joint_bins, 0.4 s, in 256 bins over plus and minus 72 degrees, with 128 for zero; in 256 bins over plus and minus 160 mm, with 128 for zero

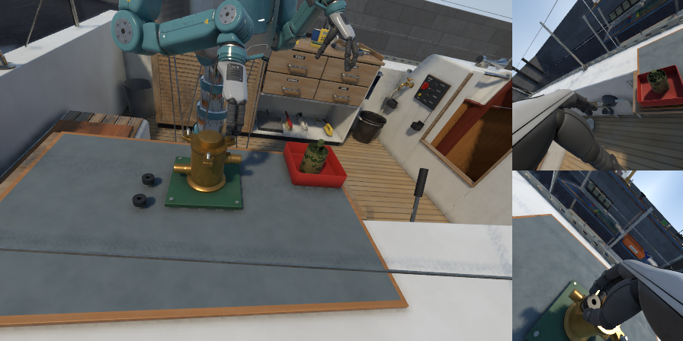R joints -2 17 -14 125 -17 -95 56, 382 -283 176, 0 0 -100, 74 -67 0, 23, tips 15 27 124, 24 65 125, 6 65 125. L joints 6 7 -15 143 -4 -107 15, 369 179 285, 0 0 -100, -100 0 0, 96, tips 15 12 123, 21 -106 124, 4 -106 125. Torso joints 375. Base. Camera 721 -654 464, -43 65 -63, 73 66 19

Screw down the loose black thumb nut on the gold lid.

120 167 132 130 186 172 84 90 128 122 128 128 131 128 128 133 128 128 128 128 128 128 128 128 255 128 128 128 128 128 128 128 128 128 128 128 128 128
